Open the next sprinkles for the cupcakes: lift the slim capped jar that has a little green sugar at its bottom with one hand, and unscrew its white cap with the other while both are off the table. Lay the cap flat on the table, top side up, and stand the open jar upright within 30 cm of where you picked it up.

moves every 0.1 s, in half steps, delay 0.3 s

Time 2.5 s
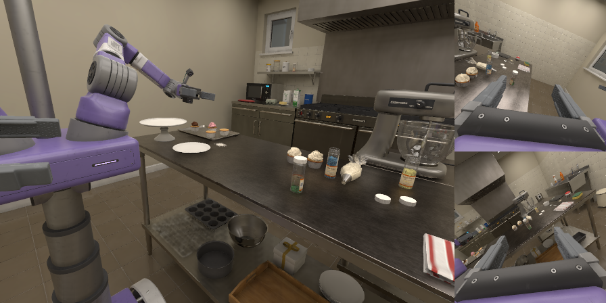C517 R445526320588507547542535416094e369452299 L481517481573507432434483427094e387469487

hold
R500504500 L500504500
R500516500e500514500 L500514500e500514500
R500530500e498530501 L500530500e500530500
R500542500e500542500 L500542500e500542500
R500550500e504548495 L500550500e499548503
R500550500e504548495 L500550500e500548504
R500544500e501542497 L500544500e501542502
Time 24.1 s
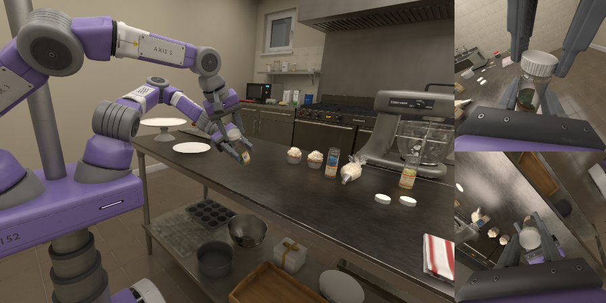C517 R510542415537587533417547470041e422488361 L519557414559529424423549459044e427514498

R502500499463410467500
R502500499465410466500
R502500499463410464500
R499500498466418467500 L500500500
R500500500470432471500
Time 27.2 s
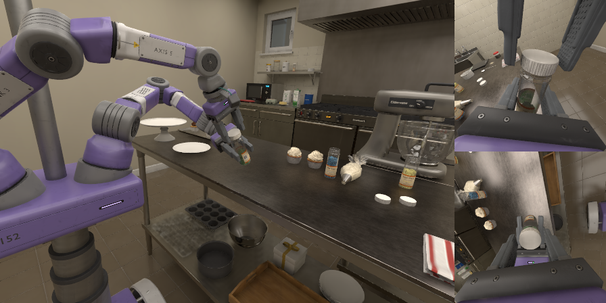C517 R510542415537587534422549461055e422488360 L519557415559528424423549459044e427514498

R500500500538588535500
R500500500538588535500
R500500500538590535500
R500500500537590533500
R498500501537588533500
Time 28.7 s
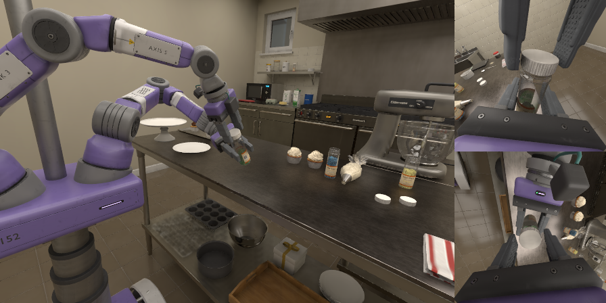C517 R510542415537587533564450558055e417483375 L519557415559528424423549459044e427514498

R500502500538590535500
R500502500538590535500
R500500500537588533500
R500498500537588533500
R500500500538590535500
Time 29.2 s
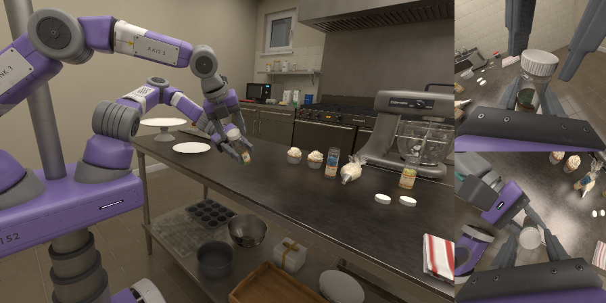C517 R510542415537587533592472472055e415484380 L519557415559528424423549459044e427514498

R500500500538590535500
R500500500530568526500
R500500500515534512500
hold
hold
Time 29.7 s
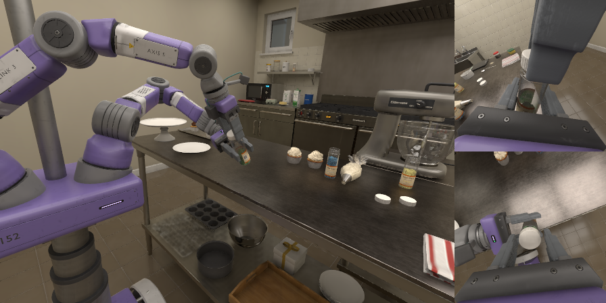C517 R510542415537587534542517411055e414484384 L519557415559528424423549459044e427514498

hold
R500500500500498500460
R500500500500500500460
R500500500500500500460
hold
R500500500
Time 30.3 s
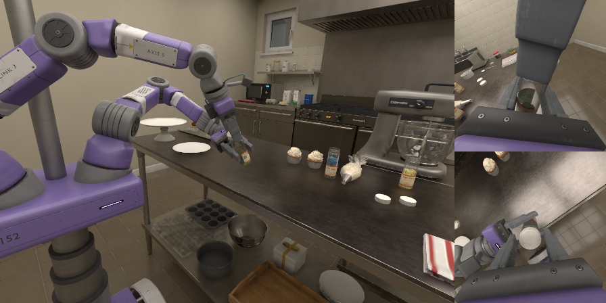C517 R510542415537587534534521408055e414484384 L519557415559528424423549459044e427514498

R500500500500500500460
R500500500500500500490
R500500500500500500490
R500500500500500500490
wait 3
R500500500496494498500
R500500500493482493500
R500500500487466487500
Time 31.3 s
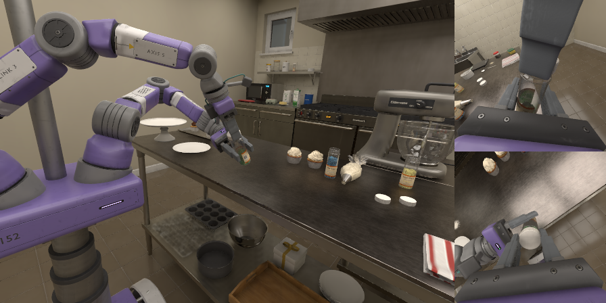C517 R510542415537587534534521408041e414484384 L519557415559528424423549459044e427514498

R500500500478450480500
R500500500473438475500
R500500500469430472500
R500500500468426471500
R502500499468426471500
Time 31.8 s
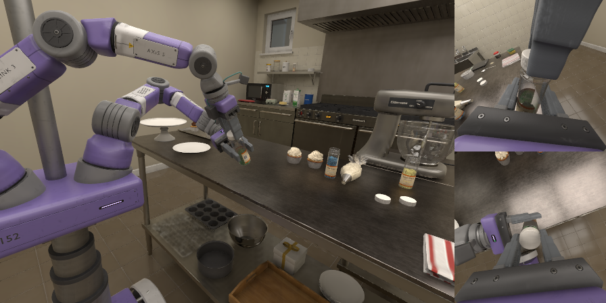C517 R510542415537587533571497430041e415484382 L519557415559528424423549459044e427514498

R502500499468426471500 L500502500
R502500499468426471500 L501502502
R502500499468426471500 L501504502
R500500500469426470500 L501504502
R500498500470430471500 L502506503
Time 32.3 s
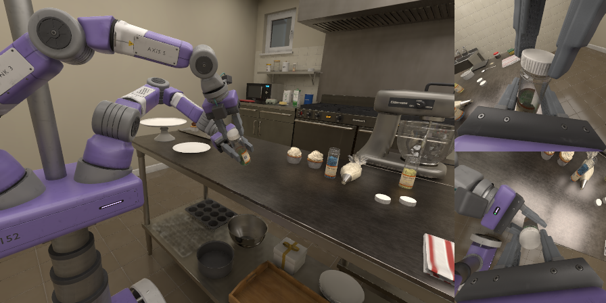C517 R510542415537587533593465490041e416483378 L520557415559528424423549459044e427515499

R500500500473436475500
R500500500480454482500 L501502502
R500500500490478492500
hold
hold
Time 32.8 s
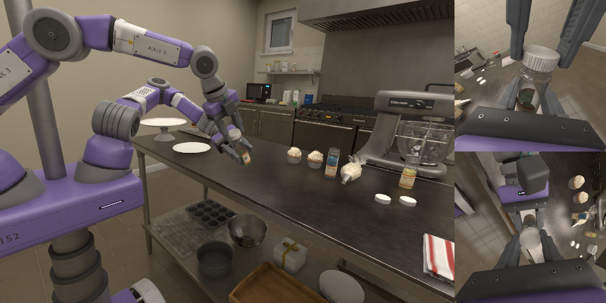C517 R510542415538586533568450553041e417483374 L520558415559528424423549459044e427515499

hold
R500500500500500500521 L499496498
L496492498
L496494498
R500500500504508502500
R500500500517538516500
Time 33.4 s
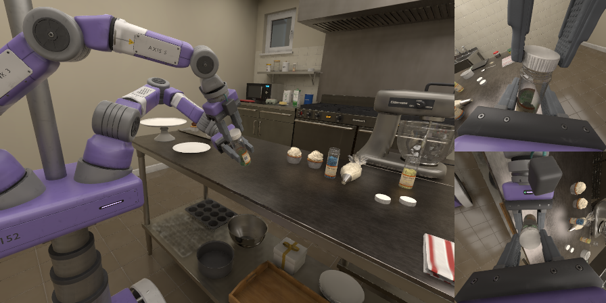C517 R510542415537587533568450554046e417483374 L520557415559528424423549459044e427514498

R498500501529568527500e495502522
R500500500534584533500
R498500501537586533500
R500500500537586533500
R500500500537588533500
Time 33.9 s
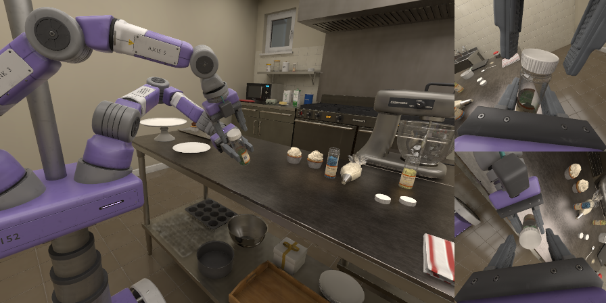C517 R510542415537587533590458510062e416484377 L519557415559528424423549459044e427514498

R501500502537588533500
R501500502535582530500
R509500506525550517500 L504502502494500506500
R516498514513518502500 L509504506489500512500
R525498522509502492500 L514506510483500518500
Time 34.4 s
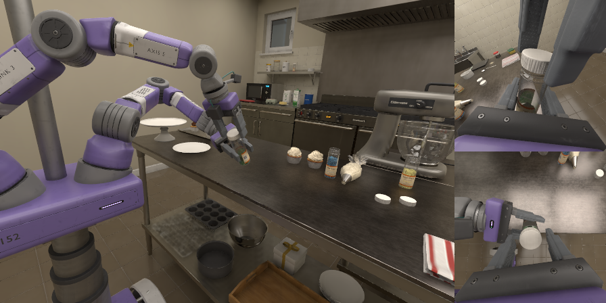C517 R510542415537587533572495431062e415484382 L519557415559528424423549459044e427514498

R531496528511500488500 L515506512480500522500
R534496528510500486500 L516506514480500524500
R532496529510500486500 L516504514478500525500
R532496529510498486500 L514502515478500525500
R531496528511500488500 L513502513477500524500
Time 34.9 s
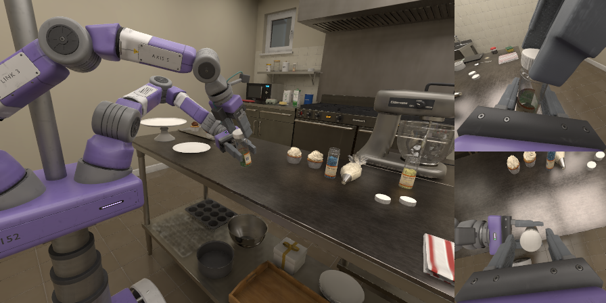C517 R517541421545580540567500425062e418488382 L523558417554526420416528453044e431512497

R526496524510500489500 L512500509481500519500
R519496516506500491500 L510500508486500516500
R511498510504500495500
hold
hold
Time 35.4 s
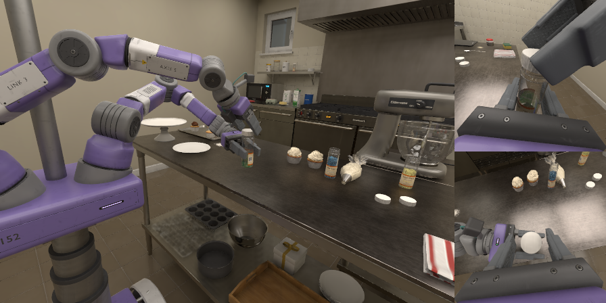C517 R524540428552572546567500426062e421493383 L526559421549521415413501450044e436511496

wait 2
R500500500500500500460
R500500500500500500460
R500500500500500500460
hold
R500500500500500500460 L500500500498500501500
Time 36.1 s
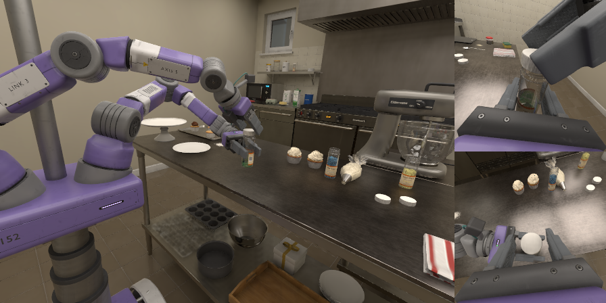C517 R525540428553571547567500426062e421493382 L526559421549521415413500450044e436511496

R498500501500500500460
R500500500500500500490
R500500500500500500490
R500500500500500500490
hold
hold
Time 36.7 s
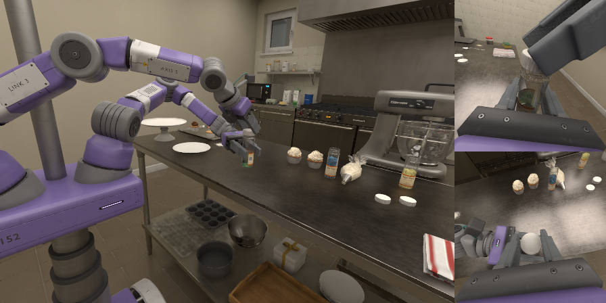C517 R525540428553571547567500426042e421493383 L526559421549521415413500450044e436511496

hold
L502506499
L503518501
L514534510
L531548528
R496496500 L558558551
R495534496 L571542557
R500570500 L576534561
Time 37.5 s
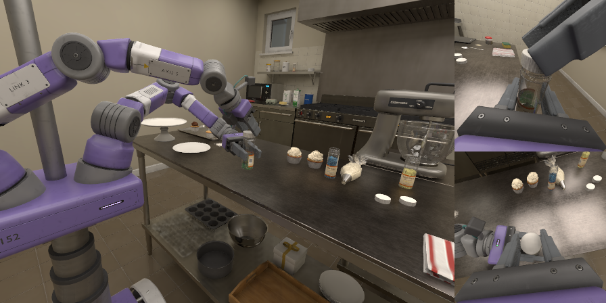C517 R525541429553570547567499425042e422494383 L529565423549521415413501450044e439516496

R502588499 L572530559
R500594500 L559526550
R500596500 L545520538
R498598501 L529510524
R499596498
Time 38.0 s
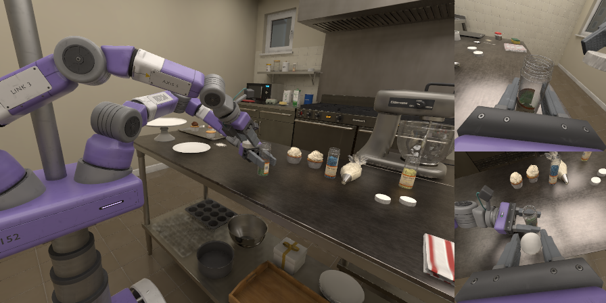C517 R525559428553571547567500425042e424497382 L547574438548521415413500451044e454525493

R500588500 L501500502
R500574500
R500556500 L500500500
R500536500
R500522500
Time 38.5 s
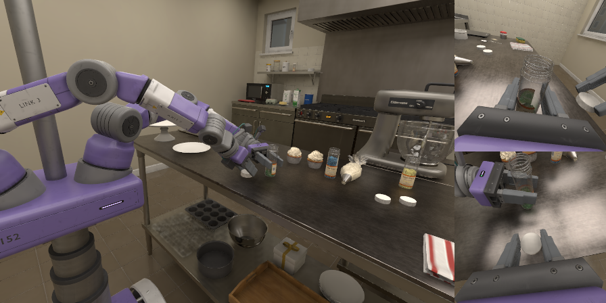C517 R525581429552571547567500426042e430508380 L551576441549521415413500450044e457528491

R500514500
R500508500
hold
hold
R499502498500500500525 L500506500
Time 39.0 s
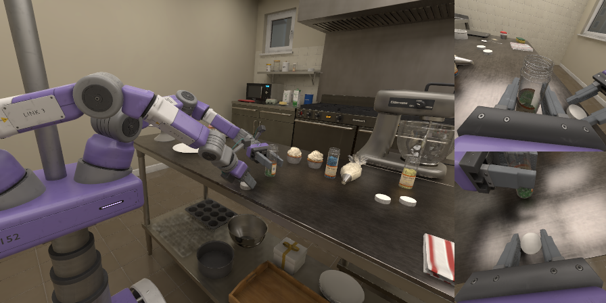C517 R525589429553571547567499426042e431512379 L551576442549521415413500450044e457528491

L500514500
L500518500
L500516500
L501512502
L501508502
R501500502 L500504500
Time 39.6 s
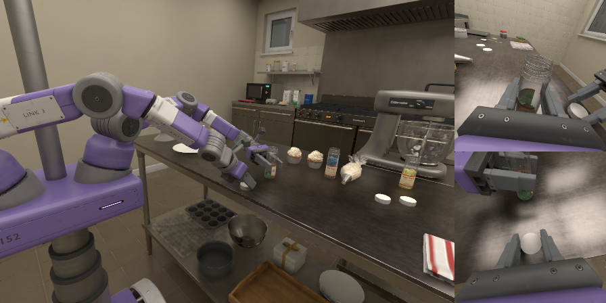C517 R524590428553571547567500426055e432512379 L551578442549521415413500450044e457530491

hold
hold
hold
R498494497 L500504500500500500536
R494488494
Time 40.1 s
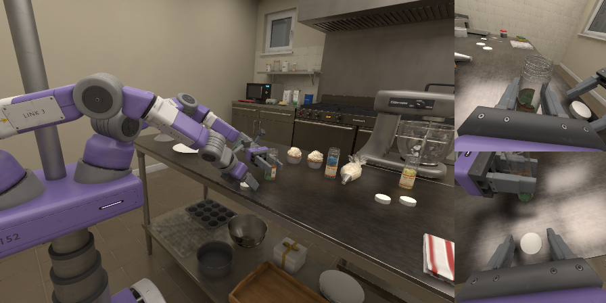C517 R525590428553571547567500426067e432512379 L551579442549520415413500450044e457531491

R493478488
R489472483
R485458472 L496498505
R479450462 L489496516
R479446452 L481494533
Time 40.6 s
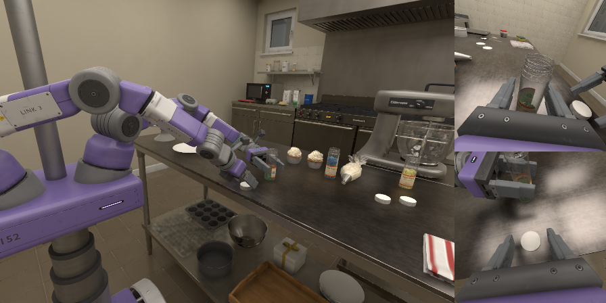C517 R523584425553571547567500426067e430507376 L551580442549520415413500450080e457531491

R480446449 L473490547
R482450445 L461480566
R483452447 L455468580
R486458450 L455462580
R486466459 L461462569
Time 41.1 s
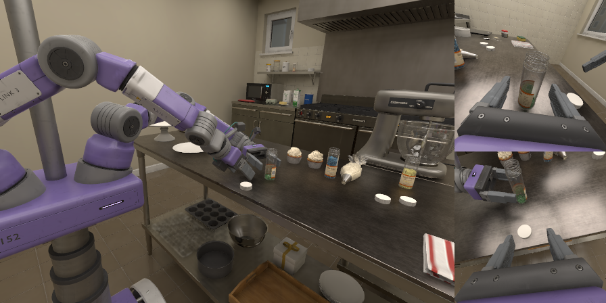C517 R517570412553571547567500425067e425492366 L544576455549521415413500450080e452528494

R492476468 L469466552
R495480477 L478472537
R497490488 L490484518
L497496507
hold
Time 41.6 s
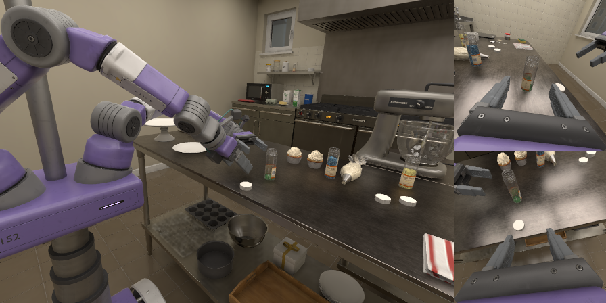C517 R515562403553571547567500426067e420485359 L535567470549521415413500450080e444522496

hold
hold
hold
R500500500
hold
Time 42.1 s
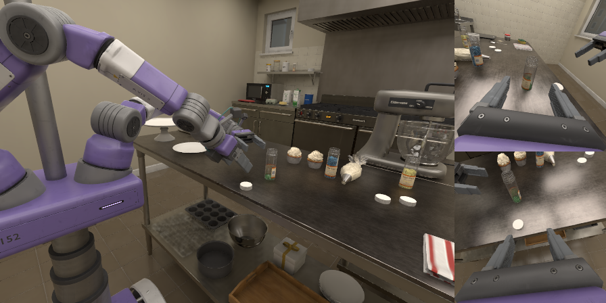C517 R514562402553571547567500426067e420485359 L535567470549520415413500450080e443522497

hold
hold
hold
hold
hold
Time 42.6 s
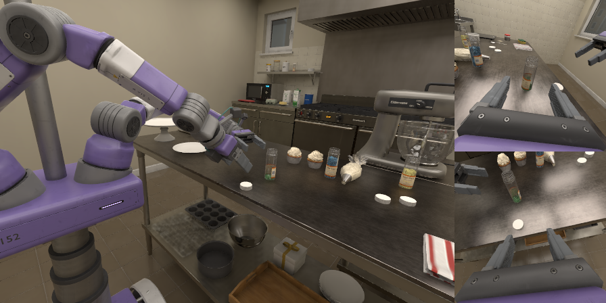C517 R514562402553571547567500425067e420485359 L535567470549520415413500450080e443522497

done
